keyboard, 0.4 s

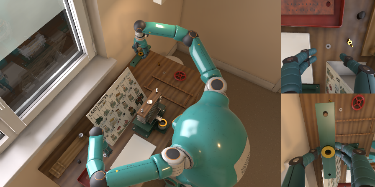R -15 1210 1092, 1 100 -1, 84 -1 -54, 29, tips 0 -24 145, 12 23 147, -12 23 146. L -242 1420 524, 0 100 -1, -83 1 55, 60, tips 0 39 145, 12 -38 146, -12 -38 147. Base. Camera 1511, -1 84 55, 100 1 0

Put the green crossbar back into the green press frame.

R> d8 r18 s53 x15
